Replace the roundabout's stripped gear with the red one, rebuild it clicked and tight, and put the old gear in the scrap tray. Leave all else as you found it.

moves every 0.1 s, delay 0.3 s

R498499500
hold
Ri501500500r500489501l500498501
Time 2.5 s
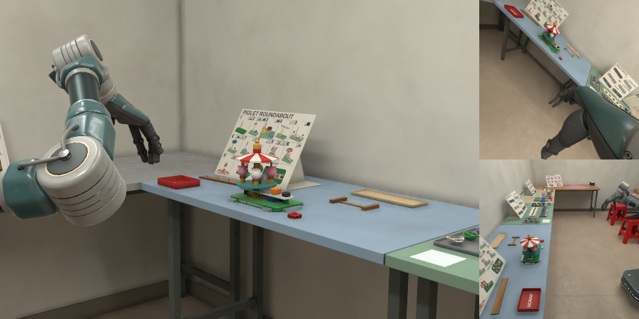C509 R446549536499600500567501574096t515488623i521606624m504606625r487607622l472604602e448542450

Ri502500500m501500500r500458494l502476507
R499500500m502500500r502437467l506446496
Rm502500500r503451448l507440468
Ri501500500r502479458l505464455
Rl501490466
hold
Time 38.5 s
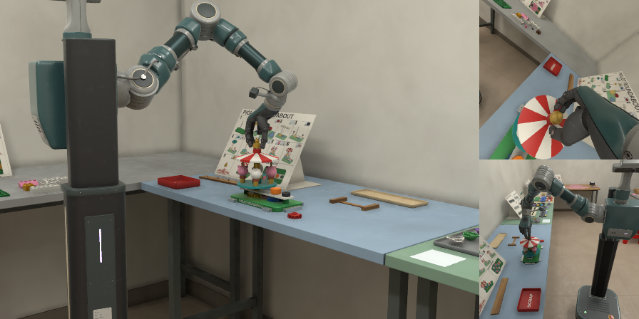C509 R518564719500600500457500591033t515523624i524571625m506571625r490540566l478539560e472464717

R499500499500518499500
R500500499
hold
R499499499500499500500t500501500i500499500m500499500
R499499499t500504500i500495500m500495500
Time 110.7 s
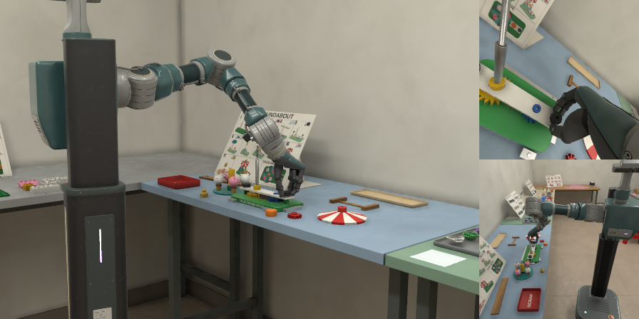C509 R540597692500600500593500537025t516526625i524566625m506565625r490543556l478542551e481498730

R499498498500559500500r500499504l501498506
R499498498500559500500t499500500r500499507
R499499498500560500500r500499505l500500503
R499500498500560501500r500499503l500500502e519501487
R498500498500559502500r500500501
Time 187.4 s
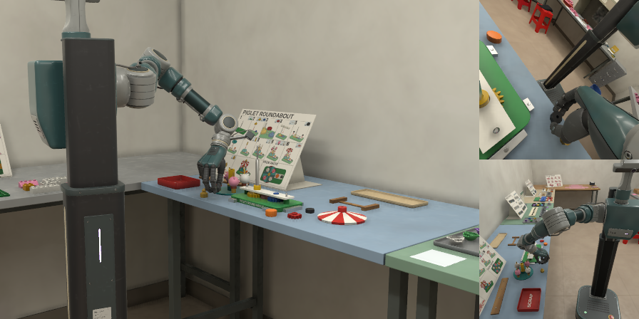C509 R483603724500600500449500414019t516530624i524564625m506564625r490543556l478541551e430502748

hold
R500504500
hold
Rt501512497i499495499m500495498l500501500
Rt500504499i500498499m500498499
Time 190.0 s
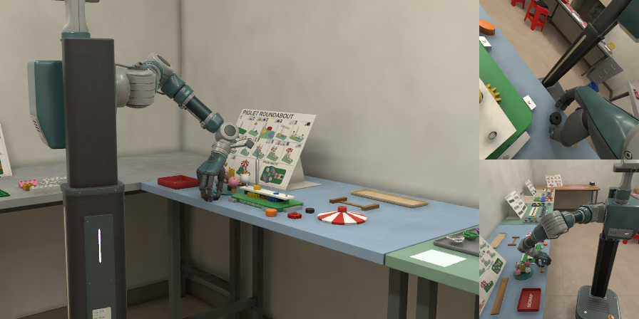C509 R483607724500600499448499414042t516522623i523578625m506579624r490541561l479540555e431504748

R501475498501533501500i500499500l500501501
R503471500500545501500
R505469500500551501500
R505469501500552500500
R507470501501553500500
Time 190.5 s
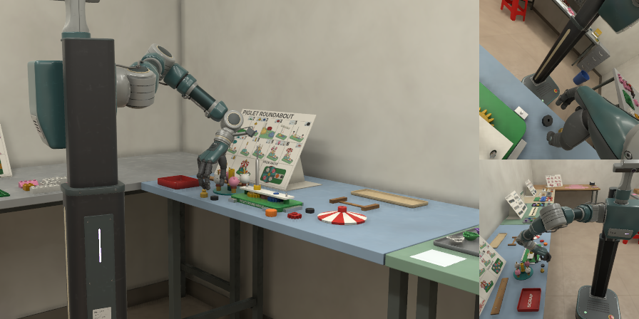C509 R483594724500600501421501438056t515512624i524583625m506583625r490540566l479539559e438495746

R509470502501553500500
R512471502501552501500
R515473503501552501500
R518475502501552500500
R520477501500552500500
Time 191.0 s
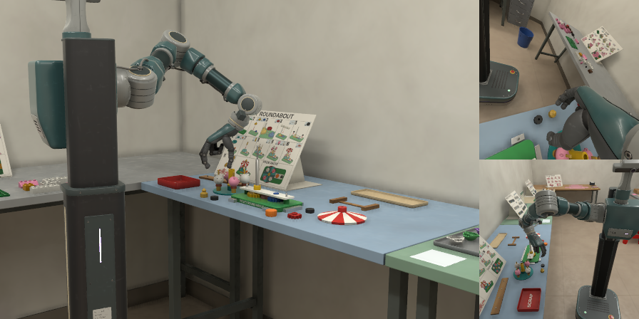C509 R487578726501600500405501530056t515512624i524582626m506583625r490541566l479539559e448483740

R523480500500552500500
R526484498501552500500
R528488495501552500500
R528492492500552500500
R528497489500553500500
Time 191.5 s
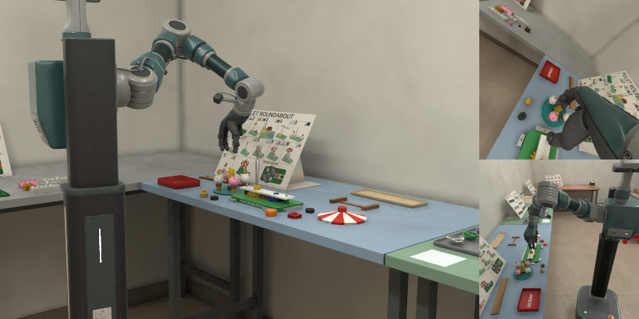C509 R498566727500600500470500595056t515512624i524582626m506583625r490541566l479539559e448477737

R526502487500551500500
R522506487500544500500
R517508488499535500500
R514511486499520499500
R514515485499507499500
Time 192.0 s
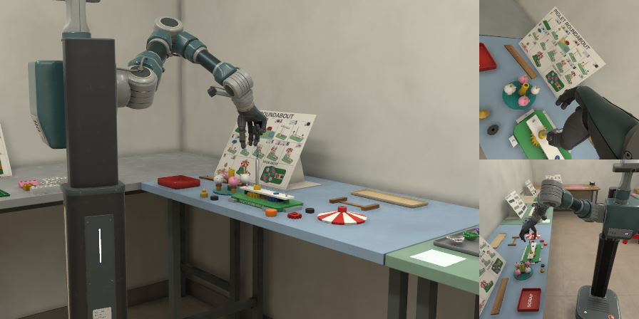C509 R513564723499600501559499580056t515512624i524582626m506583625r490541566l479539559e441477738

R517526480
R517538478
R513546480500500500500
R507546485
R503538491
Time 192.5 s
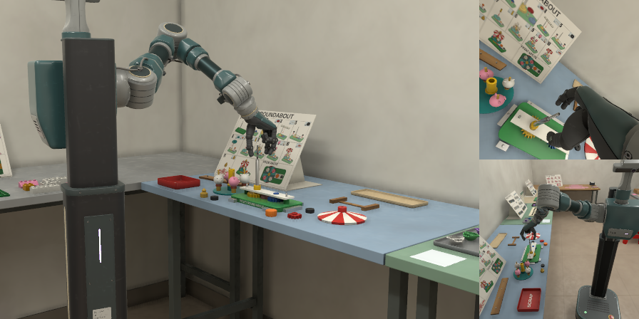C509 R522574715500600500578500563056t515512624i524582626m506583625r490541566l479539559e453485740

R500527496
R499514499
R499504499
hold
hold
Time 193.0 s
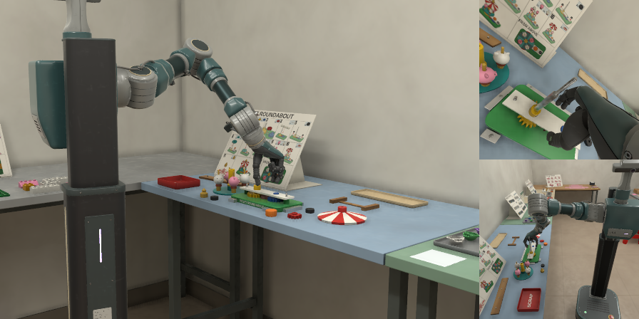C509 R525594709500600500578500563056t515512624i524582626m506583625r490541566l479539559e466494738

R500506498t500505500i500495500m500495500
R500512498
R500515498t500505500i500495499m500495500
R500513499t500504500i500495500m500495500
R500507498t500504500i500495500m500495500
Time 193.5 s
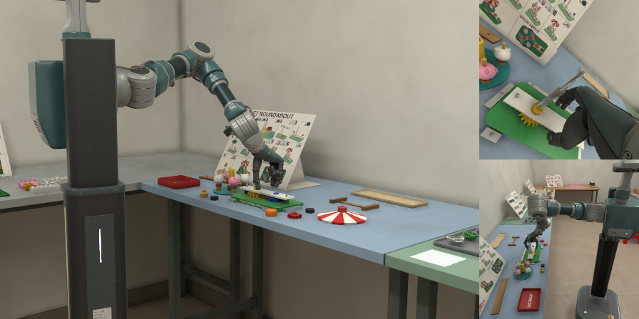C509 R525596709500600500578500563049t515515624i524579626m506579625r490541566l479539559e468496738

Ri500496500m500495500
Rt500503500i500495500m500495500
Rt500503500i499500500m500501500
Rt500499500i500499500m500499500
Rt500506499i500497499m500496499r500500499l500500499
R499498499t501512498i499493499m500492498r500500497l501500497
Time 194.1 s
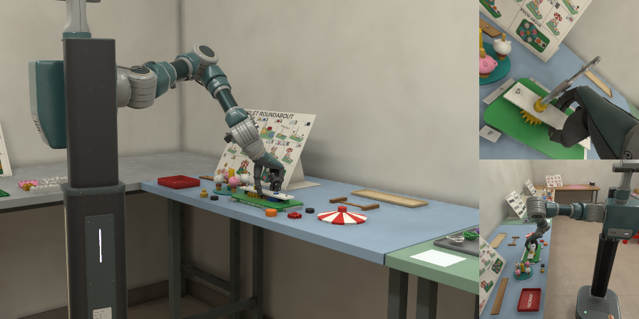C509 R525600709500600500578500563038t515520624i524573626m506573625r490541566l479539559e470497737

R499496499t501516497i499491498m500491497
R499493499r500500497l501501497
R499492499t501516496i499490498m500491497r500500497
R499494499r500500497l500500498
Rt501516497r500500497l500500498
Rr500500497l500500498
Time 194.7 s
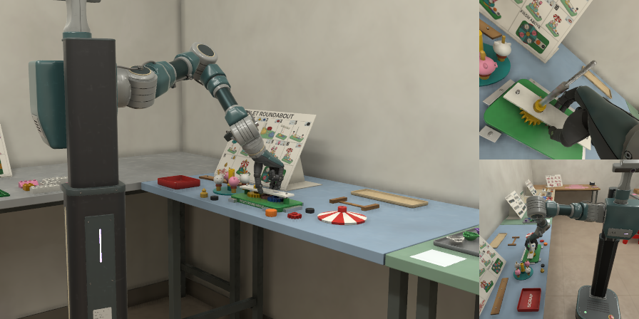C509 R525598709500600500578500563035t515522624i524572625m506572625r490540562l479540555e469496737

hold
R499499498r500501497l500501498
R499495498
R499490498
R499481498i499491498r499501499l500501499
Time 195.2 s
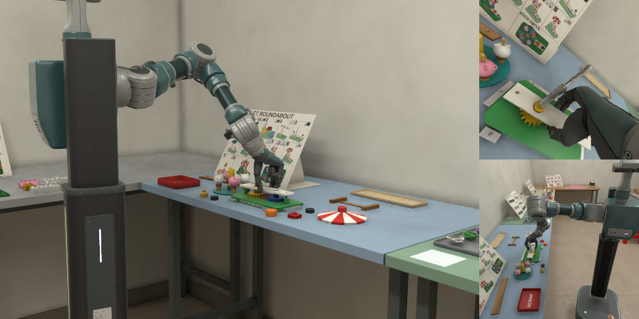C509 R525597709500600500578500563035t515522624i524572625m507572625r491541558l479540553e468496738

R500472499
R500466499
R499463499
R499461499
R499461499
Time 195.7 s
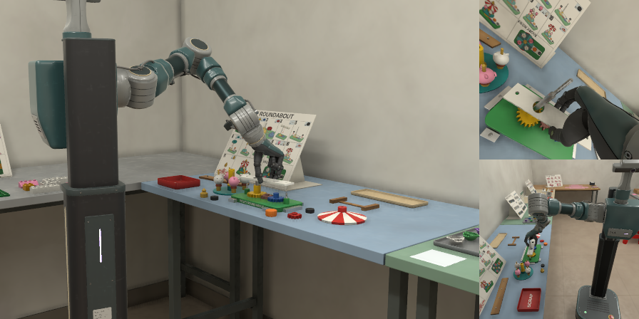C509 R525586709500600500578500563035t515521624i524571625m507571625r490542556l478542551e463491738

R500461498
R500463498
R501467499
R504474501
R515488506
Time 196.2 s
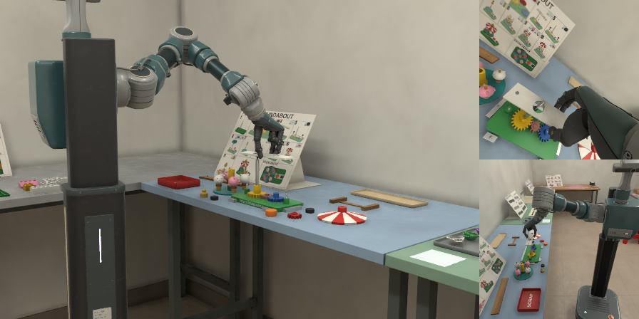C509 R525566709500600500578500563035t515521624i524571625m507571625r490542556l478542551e453482738

R527502510500499500500
R538514512
R545521511
R547525508
R546527505
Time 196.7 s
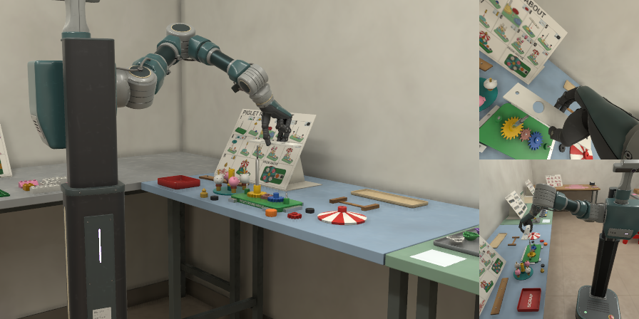C509 R536562713500600500577500564035t515521624i524571625m507571625r490542556l478542551e457482737

R545528502501499499500
R546528499
R546529495
R545529492
R544529488
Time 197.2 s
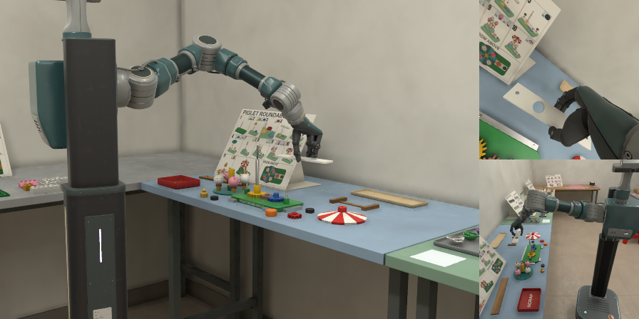C509 R561577716499600500577500564035t515521624i524571625m507571625r490542556l478542551e478493730

R544530486
R543529483
R540528481
R532522481
R523515484
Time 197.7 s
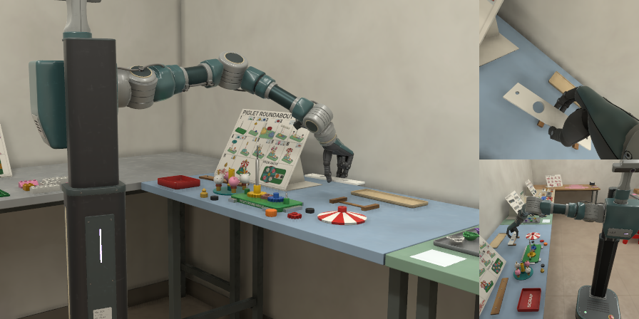C509 R584593710499600500577500564035t515521624i524571625m507571625r490542556l478542551e498507715

R511507491
Rt501517496m499492499r500501499
R499499500
hold
hold
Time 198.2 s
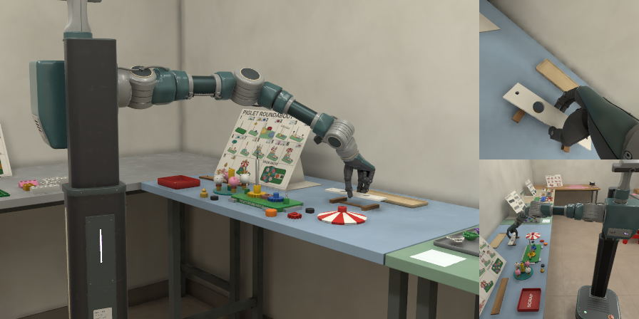C509 R595600704500600501577500564035t515521624i524571625m506571625r490542556l478542551e506516703

hold
hold
R497499500
hold
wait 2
R498505499
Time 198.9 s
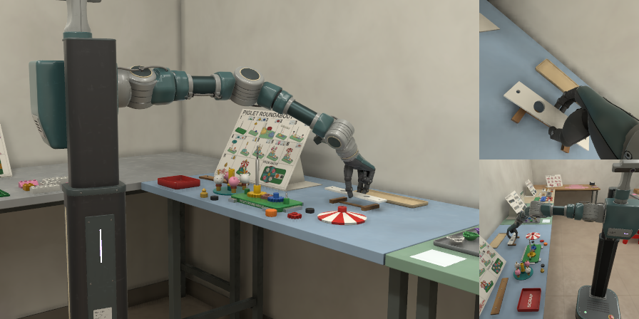C509 R595600704500600501577499564035t515521624i523571625m506571626r490543556l478542551e506516703

R498510498
R498513498
R498511499
R498506500
hold
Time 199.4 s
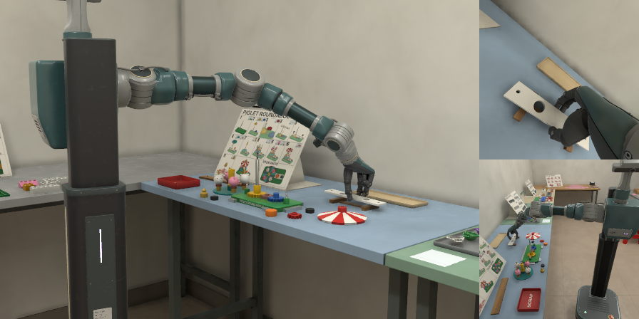C509 R595604703500600501577500564035t515521624i523571625m506571626r490543556l478542551e507517701

hold
Rt500513497i500494499m500494498
Rt500504499i500498499m500498499
Rt500499500i500501500m500501500
Rt500499500i500501500m500501500
Rt500499500i500502500m500502500
Rt500498500i500503500m500503500
Rt500495500i500506500m500507500r500499501l500499501
Rt500492500i500508500m500509500r500499502
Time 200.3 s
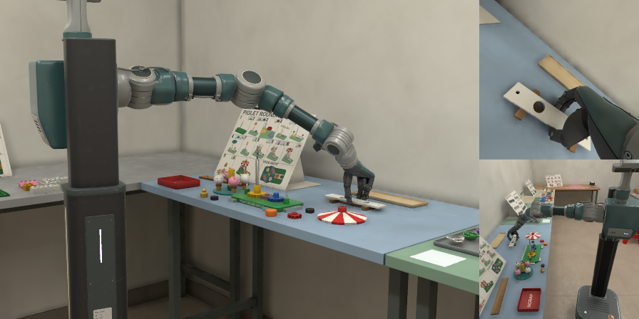C509 R595606703500600501577499564039t515519624i524573625m506573626r490543556l478542551e508518701

Rm500506500r500498506l501498505
Rr500499504l501499504
hold
Rr500501504l501499503
hold
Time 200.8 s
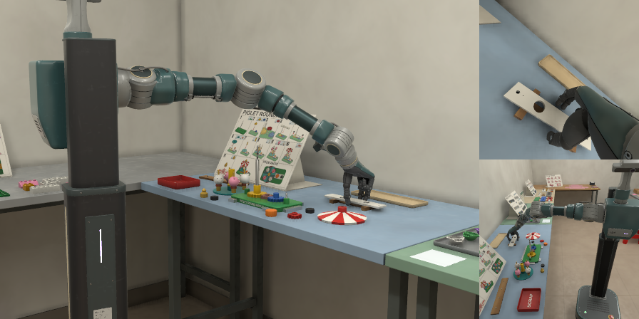C509 R595606703500600501577499564056t515511624i524582625m506582626r490541561l479540555e508518701

Rl500499503
R498497499r500500502
R498486499r500499501
R496476500r500499501l500501501
R488474501
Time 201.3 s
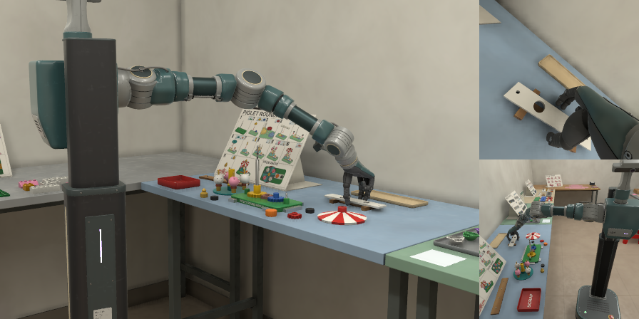C509 R595606703500600501577499564056t515511624i524582625m506582626r490541565l479538559e508518701

R477477501
R462482502499501500500
R450486503
R443490504
R441493504500501501500e471480528
